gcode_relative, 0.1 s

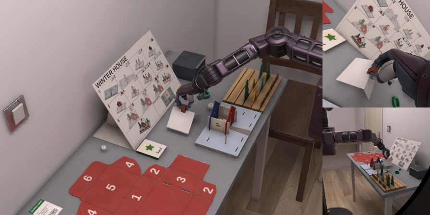R 593 135 98, 7 2 -100, 95 29 7, 14, tips 13 26 104, 20 53 105, 5 53 105, -8 35 48, -18 34 44. Base. Camera -381 1155 1242, 57 -53 -63, -71 -71 -5

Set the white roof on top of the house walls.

G91 G1 X0.0 Y-0.1 Z3.0 A0.0 B0.0 C0.0 S0.0
